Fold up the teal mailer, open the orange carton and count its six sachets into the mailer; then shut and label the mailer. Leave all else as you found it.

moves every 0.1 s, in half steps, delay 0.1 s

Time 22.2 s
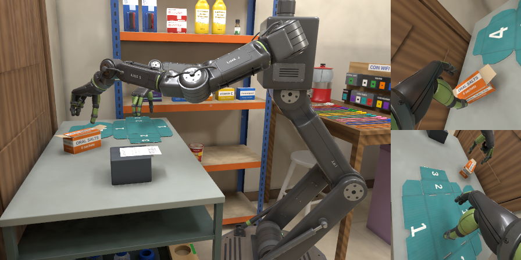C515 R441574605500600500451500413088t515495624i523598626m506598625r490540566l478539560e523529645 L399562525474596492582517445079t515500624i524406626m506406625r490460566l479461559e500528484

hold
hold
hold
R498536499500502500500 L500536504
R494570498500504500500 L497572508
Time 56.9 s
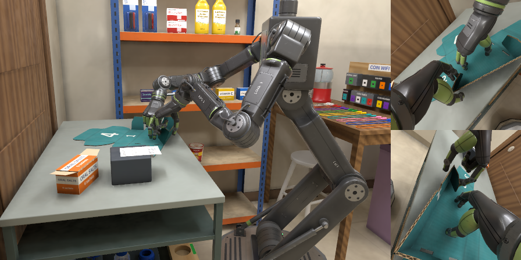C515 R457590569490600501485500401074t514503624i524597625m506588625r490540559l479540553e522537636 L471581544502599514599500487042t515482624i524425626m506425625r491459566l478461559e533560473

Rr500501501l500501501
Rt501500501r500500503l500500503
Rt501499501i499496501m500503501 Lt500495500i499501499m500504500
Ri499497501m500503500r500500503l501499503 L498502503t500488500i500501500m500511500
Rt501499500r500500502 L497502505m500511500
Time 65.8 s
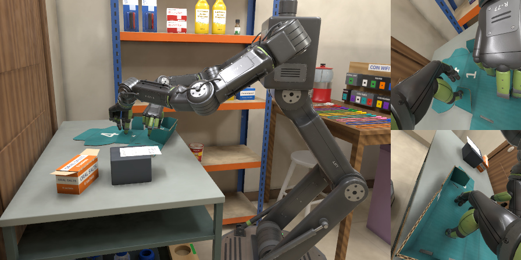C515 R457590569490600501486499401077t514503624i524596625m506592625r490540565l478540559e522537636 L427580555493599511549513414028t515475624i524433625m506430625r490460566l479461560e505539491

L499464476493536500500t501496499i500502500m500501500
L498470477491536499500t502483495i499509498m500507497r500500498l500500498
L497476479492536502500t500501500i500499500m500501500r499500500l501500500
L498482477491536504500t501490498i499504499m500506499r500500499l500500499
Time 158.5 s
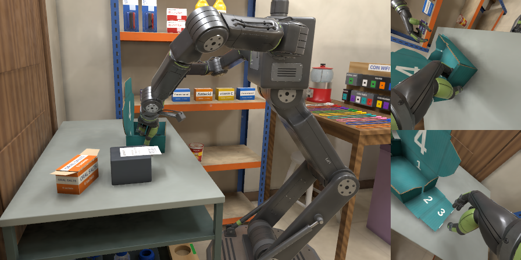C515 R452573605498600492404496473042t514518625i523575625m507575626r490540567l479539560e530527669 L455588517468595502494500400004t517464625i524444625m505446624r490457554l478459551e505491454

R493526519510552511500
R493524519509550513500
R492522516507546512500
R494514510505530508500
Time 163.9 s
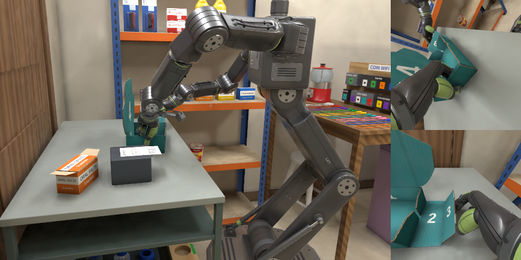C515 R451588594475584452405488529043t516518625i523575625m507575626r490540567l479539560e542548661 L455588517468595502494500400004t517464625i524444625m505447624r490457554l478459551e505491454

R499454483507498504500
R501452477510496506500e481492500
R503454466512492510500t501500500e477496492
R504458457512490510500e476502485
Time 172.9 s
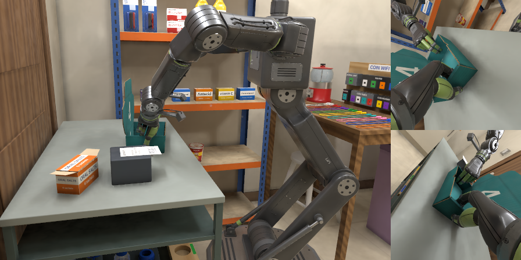C515 R453585570467593482504483402016t514541624i524572625m507572624r490543556l478542551e501498649 L455588517468595501494498400004t517465625i524446624m505448623r490456555l478459551e504490455

R497516475519504507500t500499499i500507500m500507500
R497518482517504504500m500505500
R498514489511504502500
Rt502509497m500498500
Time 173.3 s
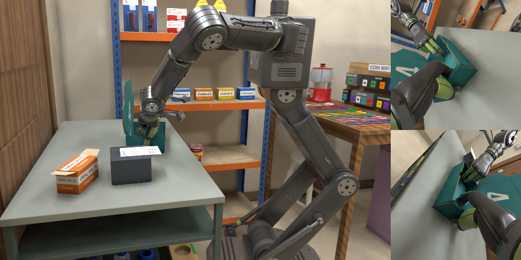C515 R453587568463593494501494400032t513532625i524580625m507579625r490543556l478542551e496492640 L455588517468595501494499400004t517465625i524446624m505448623r490456555l478459551e504490455

R499504494t502511497m500496500
Rt503512496
Rt503513496i499499500m500496500
Rt503514496m500496500
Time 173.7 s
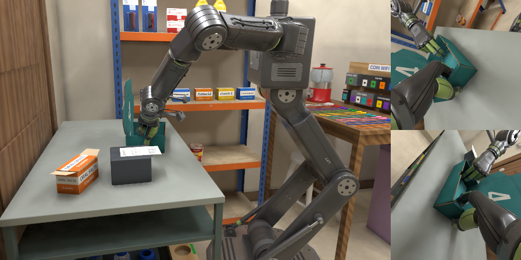C515 R453587568463593494501494400030t513533624i523579625m507577625r490543556l478542551e496492640 L455588517468595501494499400004t517465625i524446624m505448623r490456555l478459551e504490455

Rt504515496i500498500
Rt504516495i500495500m500496499
Rt504503499i501497501m499499500r500497510l501497509
Rt502498500i501496501m499500500
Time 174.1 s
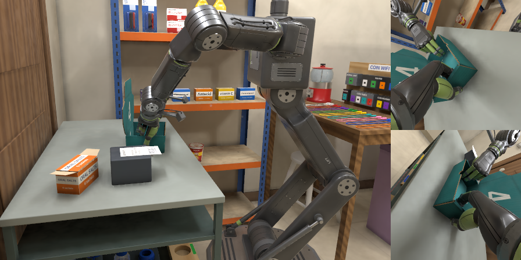C515 R453587568463593495501494400027t513534624i523576625m507575625r490542558l478541553e496492640 L455588517468595501494499400004t517465625i524446624m505448623r490456555l478459551e504490455

Rt502505498i500499500m499497499l501499507
Rt503523492i499491498m500489497r500501502l500501500
Rt505537482i498485496m500483494r500501498l501500497
Rt506541479i498483496m500483494l501500497
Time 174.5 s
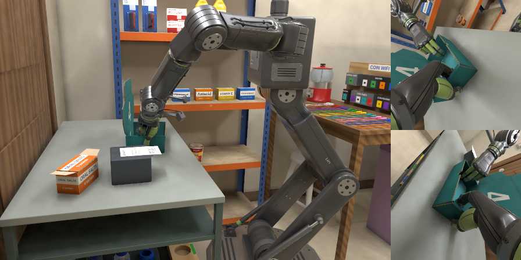C515 R452587568462592494501494400020t514534624i523569624m506568623r490541562l479539558e496492640 L455588517468595501494499400004t517465625i524446624m505448623r490456555l478459551e504490455

Rt506541479m499487496r500501498
Ri499490498m499488496r500501498l501500498
R502506494r500501497l500500498
R502506494498498499500t506539478l500500498
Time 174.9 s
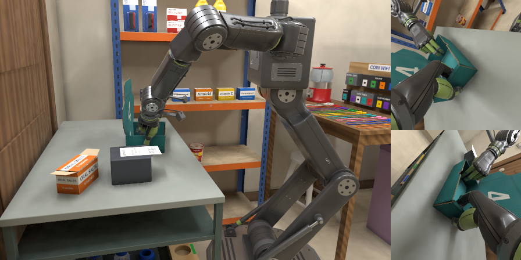C515 R452587568463593494501494400018t514536624i523569624m506568623r490542559l479539555e496492640 L455588517468595501494499400004t517465625i524446624m505448623r490456555l478459551e504490455

R500506496497498498500i499489497r500501497l500500498
R499504497495496497500
R501504498494496498500t506537479m500486495l500501498
R501502498491496499500
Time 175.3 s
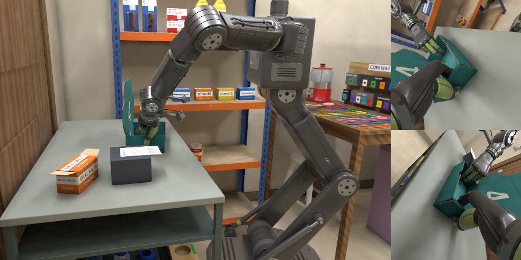C515 R452587569463592490503491400017t514537623i522569624m506569624r490544557l479540553e498495644 L455588517468595501494499400004t517465625i524446624m505448623r490456555l478459551e504490455

R501502498491496499500
R501500498491496499500
R500500500490498496500t505536480i500487496l500501499
R500500500492498497500
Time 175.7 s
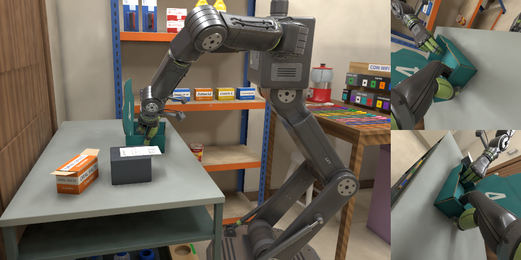C515 R452587569464592484506485401017t514538623i523570625m506569624r490544557l478540552e500500648 L455588517468595501494499400004t517465625i524446624m505448623r490456555l478459551e504490455

R500502500494498498500
hold
Rt504535481m499485494r500499499l500501500
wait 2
R499500497
Re510522511
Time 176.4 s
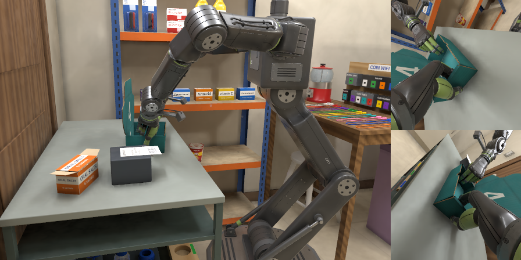C515 R452587569464592482506483402017t515538623i524570625m506569624r490544557l478542551e501501649 L455588517468595501493499400004t517465625i524446624m505448623r490456555l478459551e504490455

hold
Re511526512
Re515534514
Re516534515
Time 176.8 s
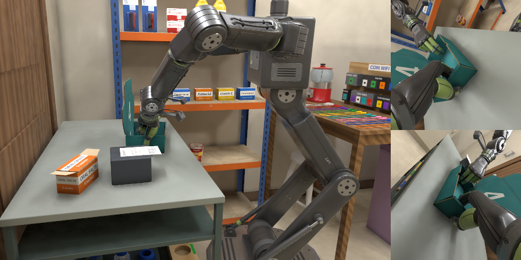C515 R452587569464592482506483402017t515538623i524570624m506569624r490544557l478542551e503506651 L455588517468595501493499400004t517465625i524446624m505448623r490456555l478459551e504490455

Re516534512
R500500496497500498500e517536511
Rt503534481e520536513
Re520542510
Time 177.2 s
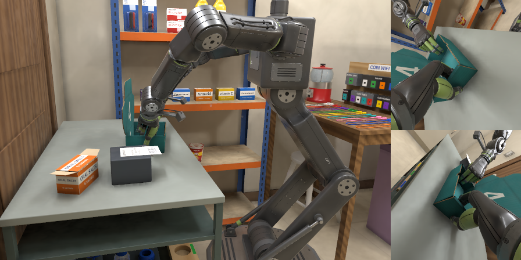C515 R452587569464592482506483402017t515538623i524570624m506569624r490544557l478542551e505511653 L455588517468595501494499400004t517465625i524446624m505448623r490456555l478459551e504490455

Re521544508
Re523548505
R500500496e524548503
Re523548501
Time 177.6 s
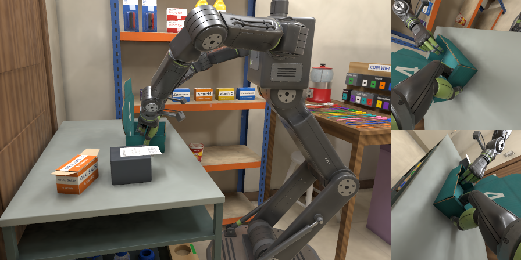C515 R452587569465592481506483402017t514538623i524570624m506569624r490544557l478542551e509519655 L455588517468595501494499400004t517465625i524446624m505448623r490456555l478459551e504490455

Re525550497
R502500494e526552493
Re525552490
Re526554486
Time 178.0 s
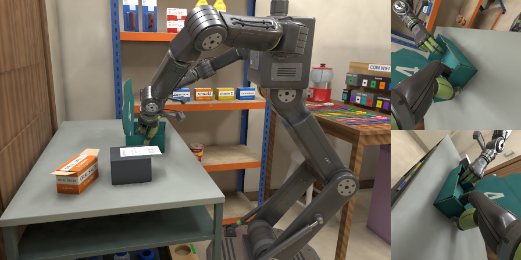C515 R452587569465592482506483402016t514538623i524570624m506569624r490544557l478542551e516532654 L455588517468595501494499400004t517465625i523446624m505448623r490456555l478459551e504490455

Re525552483
R500500493497498501500e526552478
Re527552472
Rt501530485i499489497m500487495e528550468
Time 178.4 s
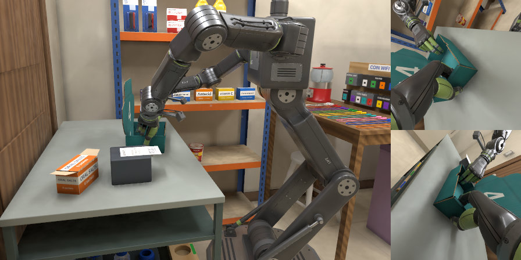C515 R452587569464592482506483402016t514538623i524570624m506569624r490544557l478542551e522543650 L455588517468595501494499400004t517465625i524446624m505448623r490456555l478459551e504490455

R501500491503502499500t500513495i499495499m500495498e517538470
R500500488512506500500t500499500i500501500m500501500r500500501e500516481
R501500484516506501500t500497500i500503500m500503500r500500501e490502486
R503500481519506500500t500497500i500505500m500504500r500500501
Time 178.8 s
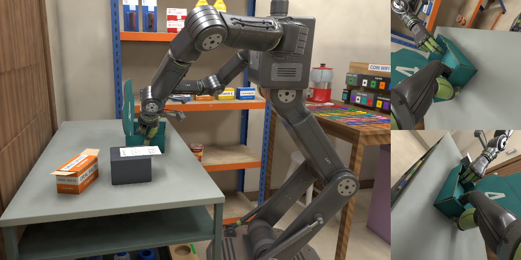C515 R452587569464592488503489401020t514535624i523570624m506570624r490544557l478542551e523548645 L455588517468595501494499400004t517465625i524446624m505448623r490456555l478459551e504490455

R502500482523508501500
R501502484528508501500t501501499i500502500m500502500
R500504488529510502500t502503499
R500504488529510502500t502504499
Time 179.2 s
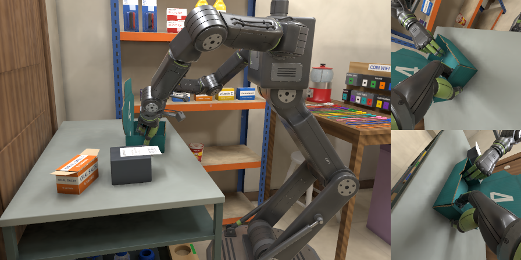C515 R453587567463593508496507400030t513529624i523575624m506574625r490544557l478542551e519547641 L455588517468595501494499400004t517465625i524446624m505448623r490456555l478459551e504490455

R499500490521506501500t502505499m499500500
R500500493t502506499
Rt503507498
R499502497500500500500t503508498
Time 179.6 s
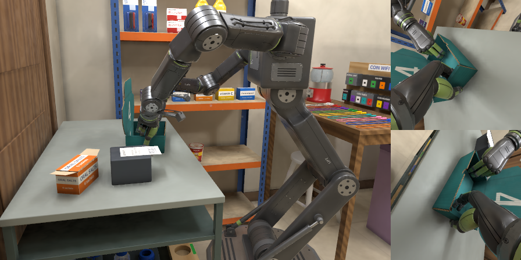C515 R453587567463591520491518402031t513529624i524575624m505574625r490544557l478542551e516546638 L455588517468595501494499400004t517465625i524446624m505448623r490456555l478459551e504490454

hold
R500502496t503509498m501500500
Rt503505499i500500501r500497507l501497507
Rt503518494i499493500m500492498
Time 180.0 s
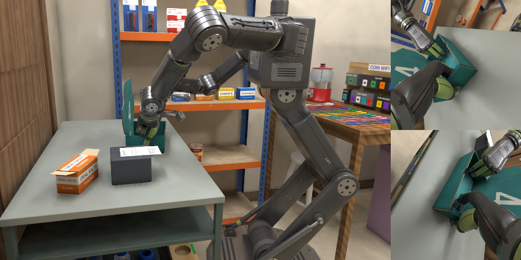C515 R453587567463591520491518402030t514530624i524575624m506574625r490543559l478541553e517546638 L455588517468595501494499400004t517465625i524446624m505448623r490456555l478459551e504490454

Rt505531487i499485497m500485495r500498503l501499503
Rt506538481i498481496m499482494r500500497l501501498
Ri499486496m500486495r500500497
Rt506538481i499487496m500486495r500500497l500501498
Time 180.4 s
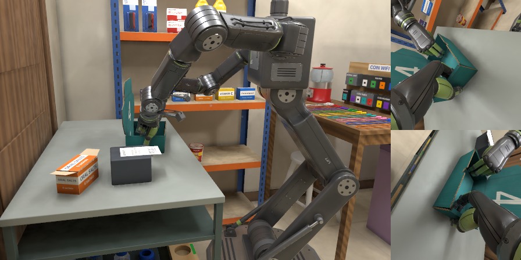C515 R453587568463590521491519402019t514533623i523566624m506567623r490542561l479540555e517546638 L455588517468595501494499400004t517465625i523446624m505448623r490456555l478459551e505490454

Ri499490497m500489496r500501498l500500498
R501500491497498501500i499492498r500501498l500500498
R501498491496496500500m499492497r500501498l500501498
R502498489493496500500t505535481l500501498
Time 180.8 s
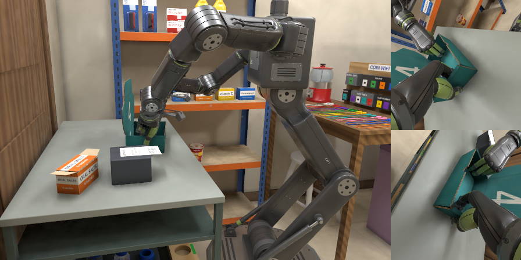C515 R453588569463590521491519402011t515537623i523562623m506563622r490544558l479541552e517546639 L455588517468595501494499400004t517465625i523446624m505448623r490456555l478459551e504490454

R501498491493496500500r500499499
R501498491493496500500t504533482r500499499
R501496491493496500500r500499499
R502496494493498500500
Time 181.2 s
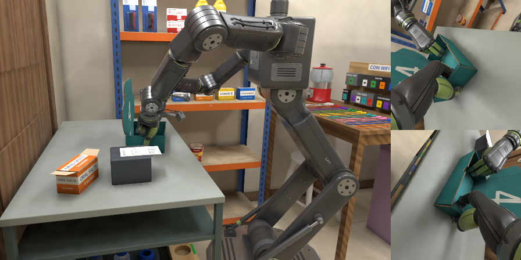C515 R453587569462591517493515401010t515538622i523563623m506563622r490544556l478541551e518546640 L455588517468595501494499400004t517465625i523446624m505448623r490456555l478459551e504490454

R502496494494498498500
R500498493492496497500
R500498493491496499500i499493497
hold
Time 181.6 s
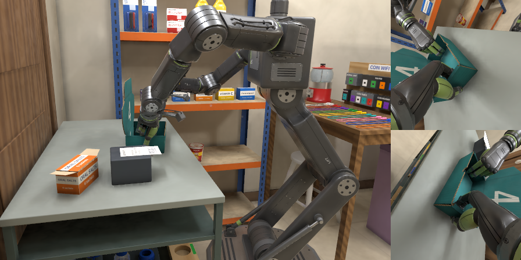C515 R453587569463592514495513401010t515538622i523562623m506563622r490544556l478541551e518546641 L455588517468595501494499400004t517465625i523446624m505448623r490456555l478459551e504490454

Rm500493497
R500498493
Rt503532482
hold
R500496493493498500500
R500494496488496500500
R500494496485494498500i500494498
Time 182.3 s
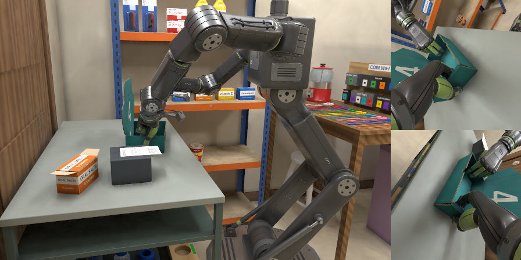C515 R453587569462592510496510401010t515538622i522562623m506562622r490544556l478541551e519546642 L455588517468595501494499400004t517465625i523446624m505448623r490456555l478459551e504490454

R500496496482494498500t503536481i499489497m500489496
R499496497482494498500
R499498497482494498500t503537480
R499498497487496499500m499490496
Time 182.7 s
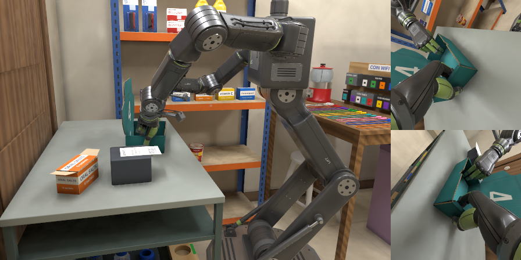C515 R453586569463593499500499400009t515538623i522561623m507561623r490544556l478541551e521547644 L455588517468595501494499400004t517465625i523446624m505448623r490456555l478459551e505490454

hold
hold
R499498494494500498500
R499496497489498498500t502537479
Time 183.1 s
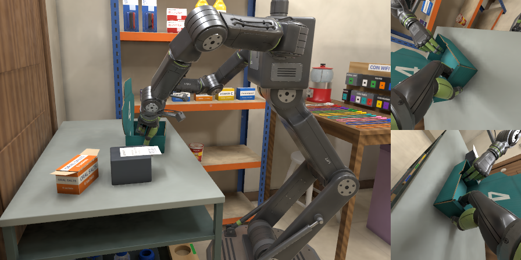C515 R453586569463593496501497400009t515537623i522561623m506561623r490544556l478541551e522547645 L455588517468595501494499400004t517465625i523446624m505448623r490456555l478459551e505490454

R498494499488496500500
R498494499488496500500
R498496499489498498500
hold
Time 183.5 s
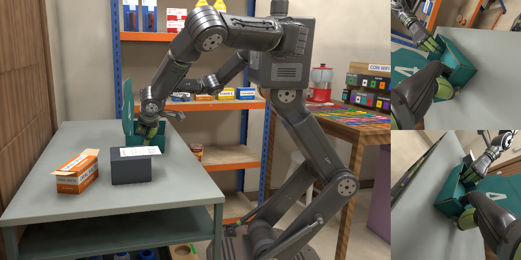C515 R453585569463593490504490401009t515537623i522561623m506561624r490545557l478541551e523547646 L455588516468595501494499400004t517465625i524446624m505448623r490456555l478459551e505491454

R499500497494500498500i500491497
hold
hold
R499500497
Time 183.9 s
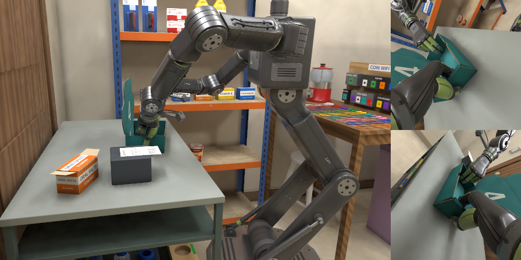C515 R453585569463592488504489401008t515538623i524561624m506561624r490545557l478541551e523547646 L455588517468595501494499400004t517465625i524446624m505448623r490456555l478459551e505491454

Rt501537479
Ri498492497
Rt500529486i499494498m500492497
R499500494507504500500t500510496i500498499m500497499r500499500
R501500491517508499500t500499500i501501500m500501500r500500501
R502498489523510501500t500497500i500503500m500503500r500500501
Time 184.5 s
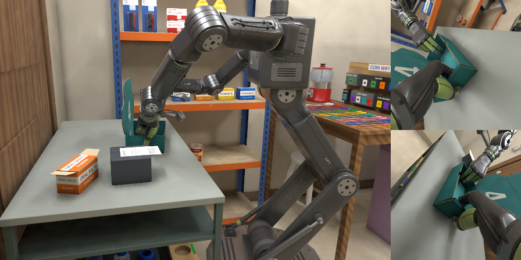C515 R453585569463593495501495400011t515536624i524561624m506562624r490544556l478541551e522547645 L455588516468595501494499400004t517465625i524446624m505448623r490456555l478459551e505491454

R500498488528510501500t500496500i500505501m500505500
R499498490531512501500i500503500
R500500493528512501500i500499500m500499500
R500500496516506501500t500500499i500496499
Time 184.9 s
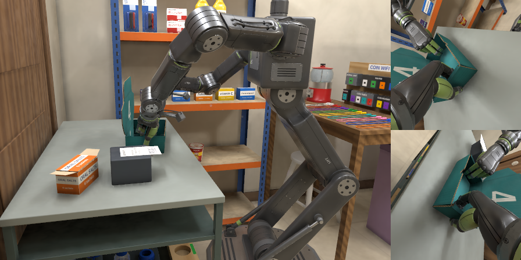C515 R453585568463591518492516402019t514531624i524565624m506566624r490544557l478541551e517545640 L455588516468595502494500400003t516465625i524446624m505448623r490456555l478459551e505491454

Rm500498500
Rt501501499i500498500
R499500502500500500500
Rt501502500
hold
Rt500501500
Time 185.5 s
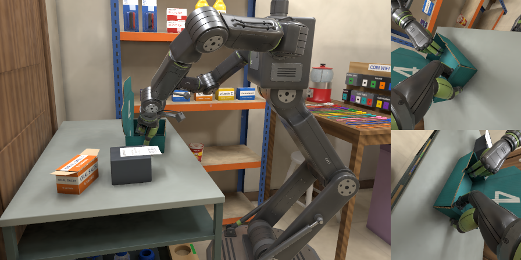C515 R453585568463591520492518402016t515532623i524561624m506564624r490544557l478541551e516545639 L455588516468595502494500400003t516465625i524445624m505448623r490456555l478459551e505491454

R500498500
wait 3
Rt500501501i500500502m500497501r500496509l501498509
hold
Rt500502501i500498501m500497501
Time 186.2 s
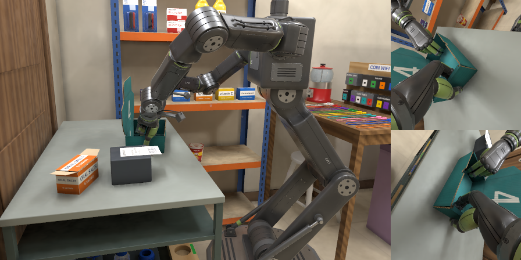C515 R453585568463591520492518402015t515532624i524562625m506562625r490541564l479539558e516545639 L455588516468595502494500400004t516465625i523446624m505448623r490456555l478459551e505491454

Rt500498500i500495500m500496500l500500502
Ri500494500m500495500
Rt500502500i500499500m500499500
Rt502518495i498493497m499493496r500500499l500500498
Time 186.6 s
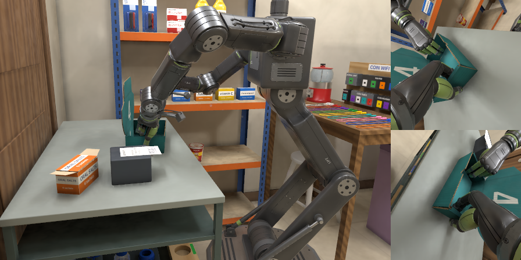C515 R453585568463591520492518402014t515530624i524558626m506559626r490540566l479539560e516545639 L455588516468595502494500400004t516465625i524446624m505448623r490456555l478459551e505491454

Rt504532487i497486493m499487492r500500497
Rt506540479i496480490m499481489l501500497
R499500502t505538480i497482492m499483491r500500497
Rt505537480i498486494r500500497l501501497
